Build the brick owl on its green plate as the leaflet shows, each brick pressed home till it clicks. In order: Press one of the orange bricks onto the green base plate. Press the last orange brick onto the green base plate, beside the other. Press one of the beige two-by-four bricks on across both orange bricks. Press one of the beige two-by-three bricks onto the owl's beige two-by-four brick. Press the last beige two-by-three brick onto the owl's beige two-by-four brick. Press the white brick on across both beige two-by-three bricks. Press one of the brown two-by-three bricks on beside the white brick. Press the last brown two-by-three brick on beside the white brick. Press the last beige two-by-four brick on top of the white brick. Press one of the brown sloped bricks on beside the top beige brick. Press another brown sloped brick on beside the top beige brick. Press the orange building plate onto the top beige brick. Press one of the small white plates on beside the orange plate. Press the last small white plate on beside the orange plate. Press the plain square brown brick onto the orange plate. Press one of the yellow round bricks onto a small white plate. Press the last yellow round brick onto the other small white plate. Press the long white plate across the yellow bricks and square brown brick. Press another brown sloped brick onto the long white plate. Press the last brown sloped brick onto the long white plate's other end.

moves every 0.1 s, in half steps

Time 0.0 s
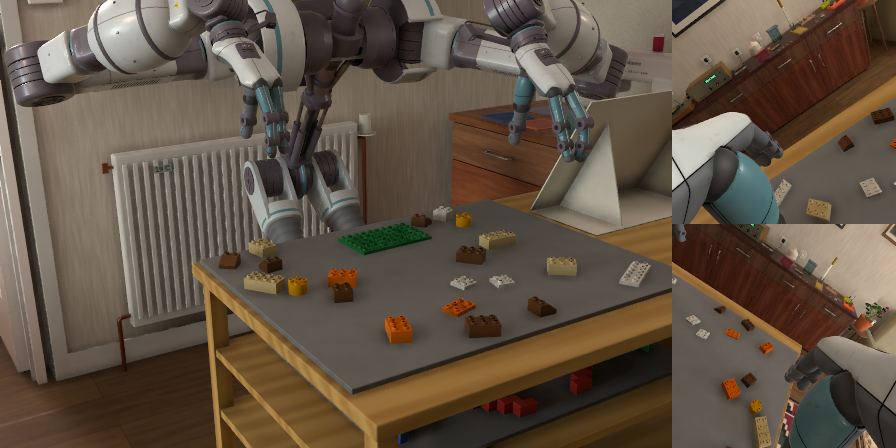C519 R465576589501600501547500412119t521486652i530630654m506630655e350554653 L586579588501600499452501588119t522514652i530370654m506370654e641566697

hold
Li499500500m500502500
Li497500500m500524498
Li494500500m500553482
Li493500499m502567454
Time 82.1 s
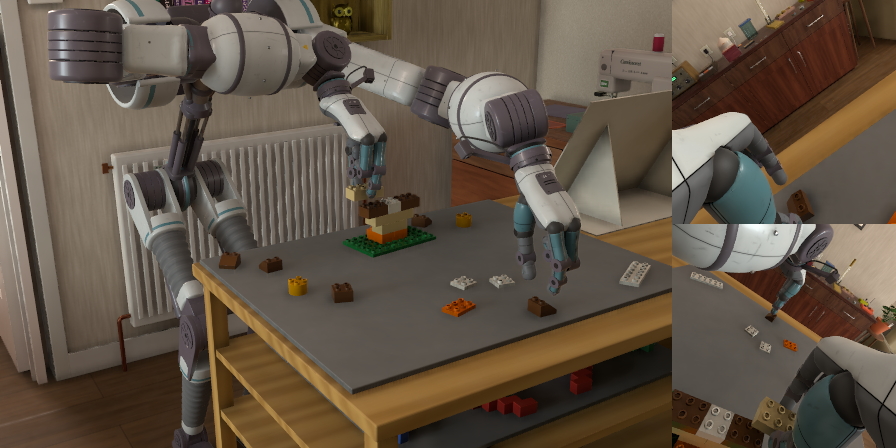C519 R512603611499600499549499413012t521536653i523582654m509555579e398534576 L575620536499600501457498590022t521471653i522413655m509446592e554574674

R571498567501470498500e563500510 L507516495
R559512557501482498500e565510511
R538520533501492498500e540514506
R514524512e517516502
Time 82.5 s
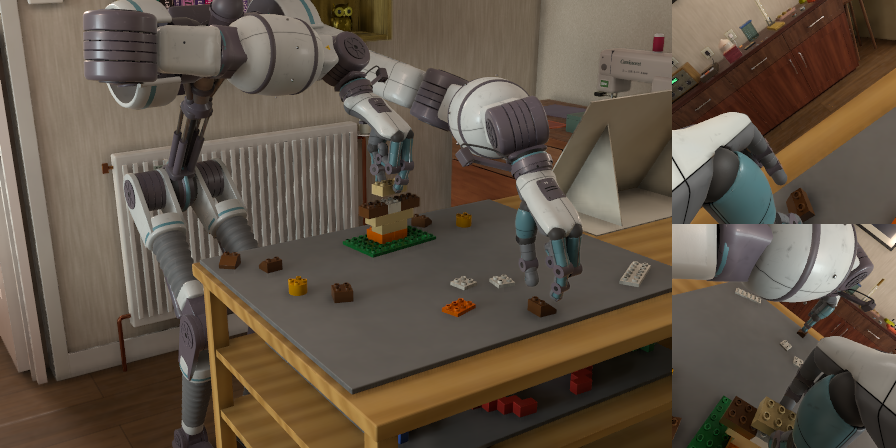C519 R523606621499600499559500420012t521536653i523582654m509555579e411535578 L576622536500600500457500590022t521471653i522413655m509446592e554576674

R501516498
R496512499501500498500
hold
hold
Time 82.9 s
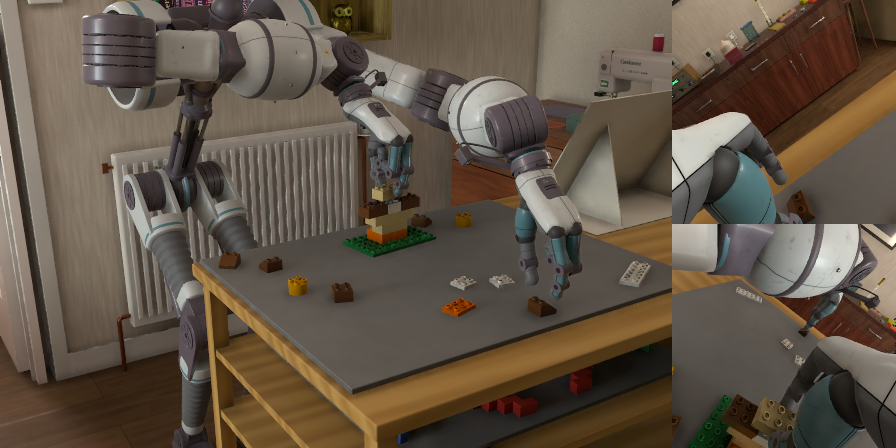C519 R522608621500600500560500420012t521536653i523582654m509555579e411536577 L576621536500600500457500590022t521471653i522413655m509446592e554576674

hold
R500502500
hold
Rt504523493m500501499
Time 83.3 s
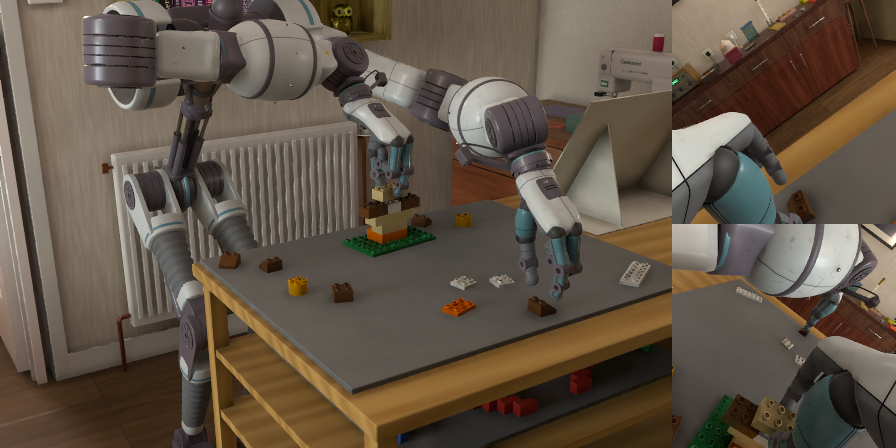C519 R522608621500600500560500420012t521536653i523582654m509555579e411536577 L576622536500600500457500590022t521471653i522413655m509446592e554576674

hold
R500500500500502500500 L500502500
R500502500500504500500 L498504499
R499504502502504501500 L498506499
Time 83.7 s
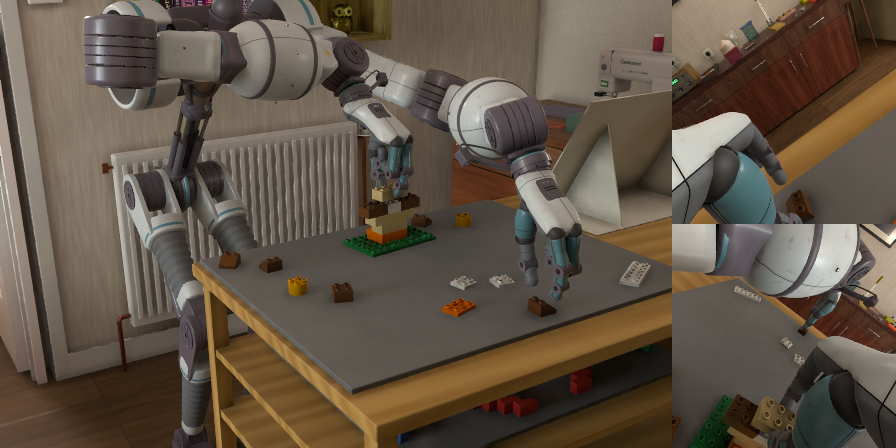C519 R522608621500600500558500419013t522536653i523582654m509556579e411536578 L576622536500600500457500590022t521471653i522413655m509446592e554576674

R499506502502504501500 L498506499
R500506500 L500506500
R500506500 L497506500
R500506500 L497506500
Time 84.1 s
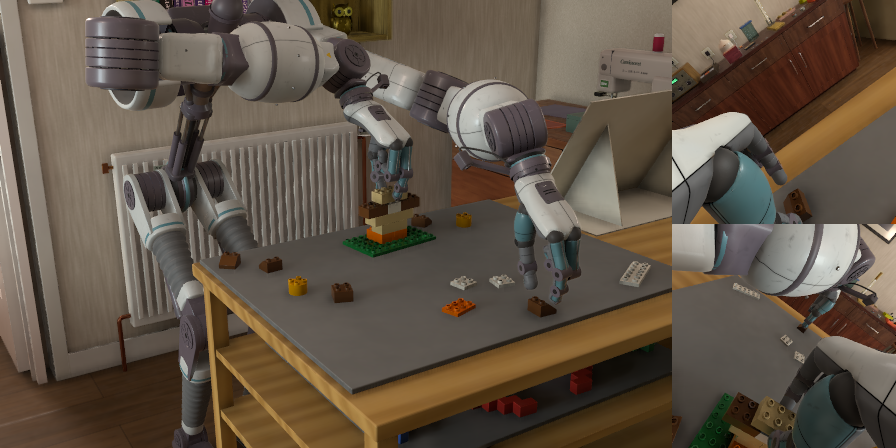C519 R522609621500600500557500418013t522536653i523582654m509556579e412537578 L575623536500600500457500590022t521471653i522413655m509446592e554577674

R500508500
R500514500 L500504500
R500518500 L500504500
R500522500
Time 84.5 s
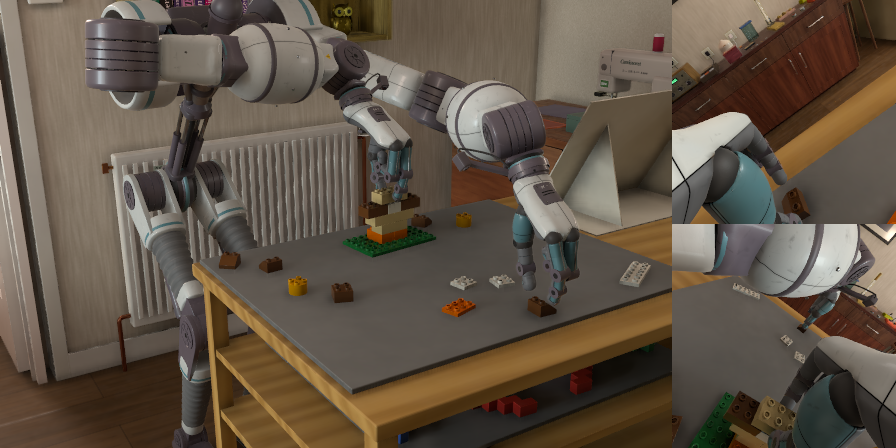C519 R522610621500600500557500418012t522536652i523582654m509556579e412538578 L575624536500600500457500590022t521471653i522413655m509446592e554577674

R501528498 L500504497
R501532498t502522493 L501508498
R500530500 L501516498
L501524498
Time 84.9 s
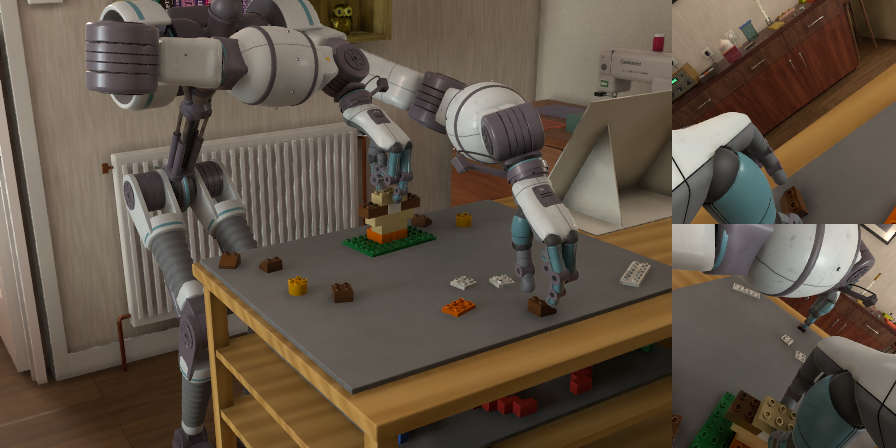C519 R522611621501600500557499418012t521536652i523582654m509556579e412539577 L575625536501600500457500590022t521471653i522413655m509446592e553578674

R500522500 L503526497
R501508498e500494500 L503522497
R500502500 L503514497
R500502500
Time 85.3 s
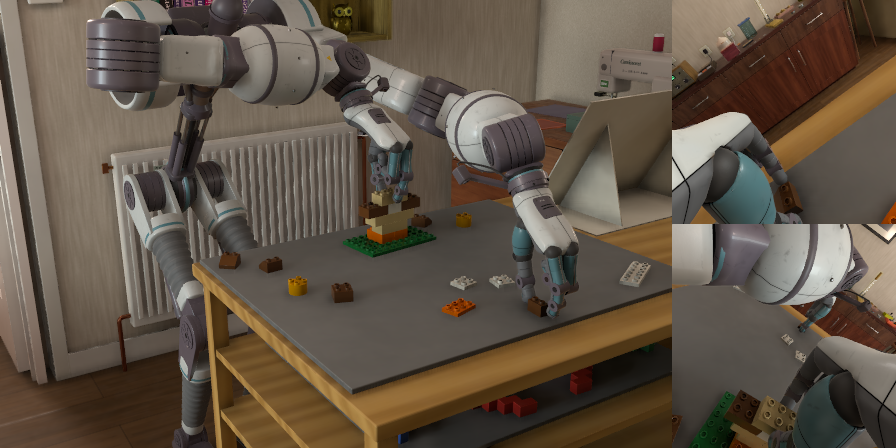C519 R522611621500600500557500418013t521536652i523582654m509556579e412538578 L575629536500600500457500590022t521471653i522413655m509446592e553580674

L500500500500498500500
hold
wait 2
R500502500t501512497i502489497 Lt500497500i500503500
R500500500t500501500i500499500 L500504500t500494500i500506500
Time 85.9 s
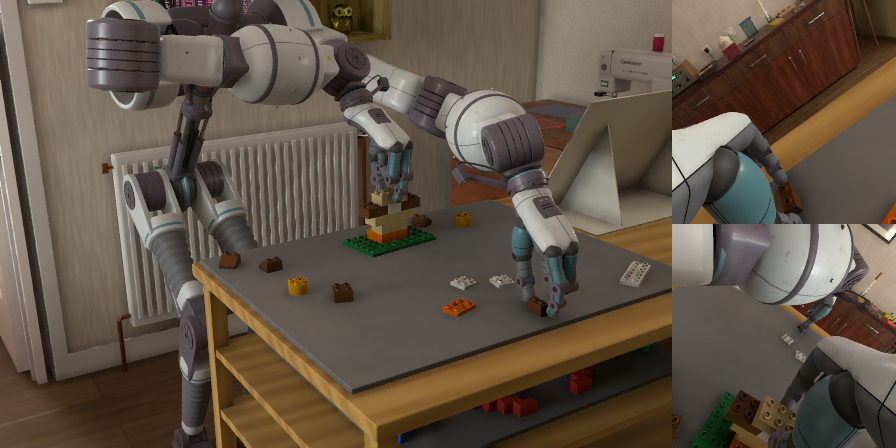C519 R522611621500600500557500418013t521536652i523582654m509556579e412538578 L575629536500600500456500590021t521471653i522413655m509446592e553580674

Rt500499500i500501500 Lt500491500i501509500
R500500500 Lt500498500i500502500
R500496500t500499500i500501500 Lt501491498i501509498m500500498
R500490500 Lt502482495i503518495m500501496
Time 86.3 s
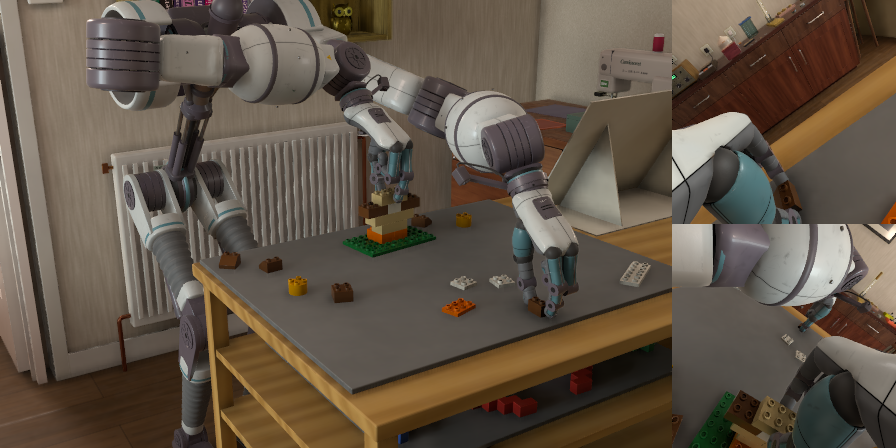C519 R522610621500600500557500418016t521534653i523584654m509556579e412538578 L575629536500600500456500590014t521466653i523418655m509446592e553580674

R500478500t500498500i499502500 Lt503476493i504523493
R497464497500502500500i500501500 Lt502478493m500500496
R479452487500514500500t500498500i500501500m500500501e483472498 Lt502476493i503524492m500500496
R457450476500528500500t500497500i500501500m500499506e472466499 Li503524492m500500496e498496499
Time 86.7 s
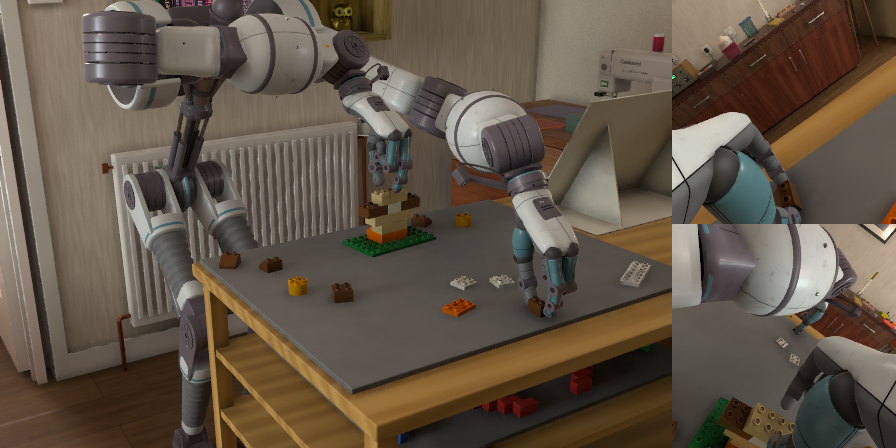C519 R522605621500600500556500417018t521532653i523585654m509556579e411534578 L575630536500600500456500590012t521464653i524419655m509446588e553580674

R441470464500542500500t500497500m500498509e469476497 L500498500m500500496
R430502458500554500500i499502501m500498509e477502496 L498498499m500500496
R429522457499562502500m500500507e484506497 L500482500
R430530458500562503500m500500506e487474502 L496468507t503476493m500500497
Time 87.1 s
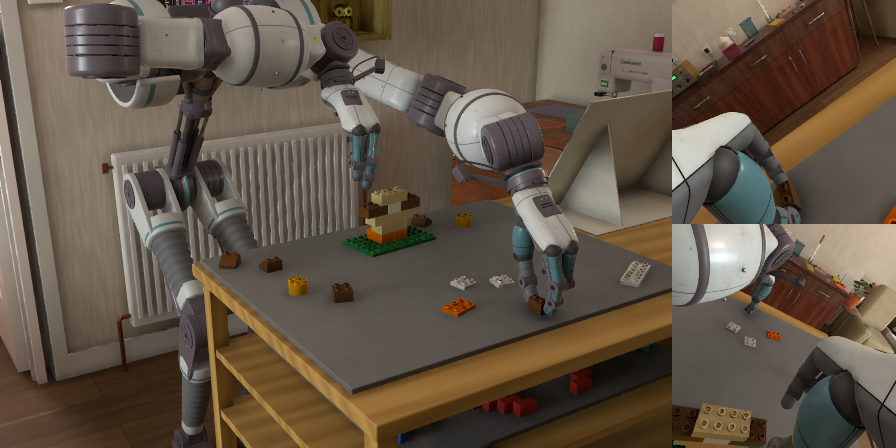C519 R507601612501600501520500402021t521529653i522588655m509554589e405532577 L575628536500600500456500590012t521465653i523419654m509446582e553579674

R432532459500562503500t500499501m500500503e489440509 L480454541
R432526459499562502500m499500502e493428515 L464440575499498502500m500499498
R431528461497562503500e494438513 L455440604499496502500
R429530460500562503500e491458511 L450446613502496501500
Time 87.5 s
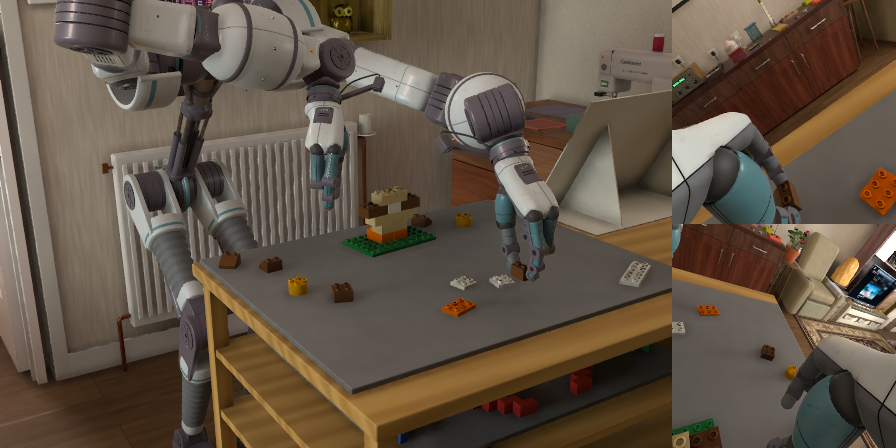C519 R493608604501600500477501403023t521528654i522588655m508554592e402521579 L569617549501600499455502589012t521464653i523419655m509445580e564580688

R430530455500562503500m500500501e482490500 L447450613502494501500m500499499
R430532455500562503500e480496499 L445452612503494503500
R430534455500562503500e479490500 L444450613503494503500
R432534459500560503500e476500497 L444448616504494501500
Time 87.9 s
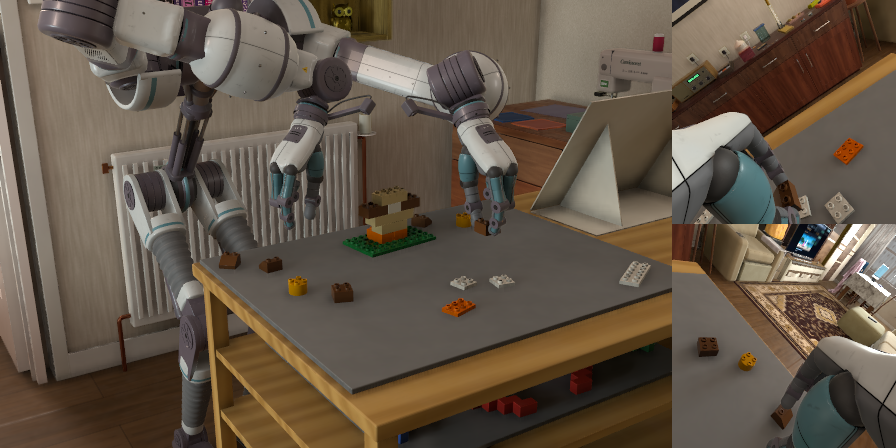C519 R478614594501600501437501422022t521528654i522588655m508554593e397518579 L557606573501600498451503587012t521464653i523419655m509444579e575580706

R436534463499548502500e467516492 L447446616503494500500
R444538467500536503500 L447446613503494503500
R464536477500520503500 L444448613503494503500e524482555
R484528488 L447446613504494501500e522476551
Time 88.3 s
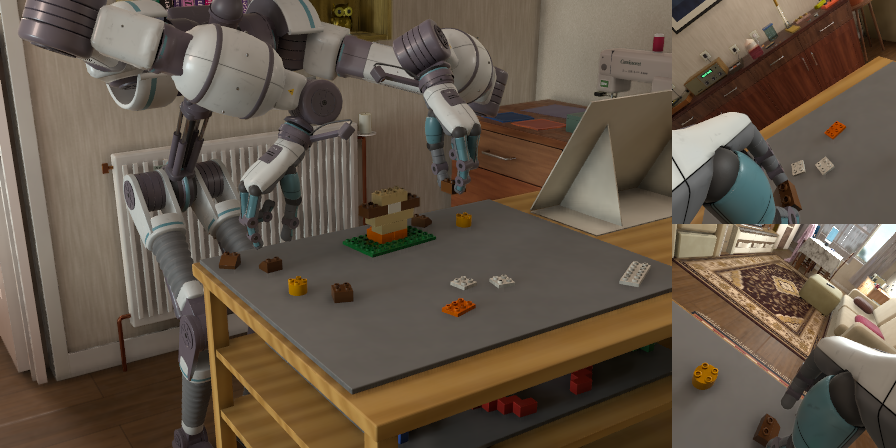C519 R467621588500600501418501442022t521528654i522588655m508554593e390522577 L546595597502600497447503585012t521464653i523419654m509444579e581577720

R497516497 L447448616503494500500e519476548
R500504500 L448456614502492501500e516480548
L449496607e512500553
L457540592504494501500e508518552
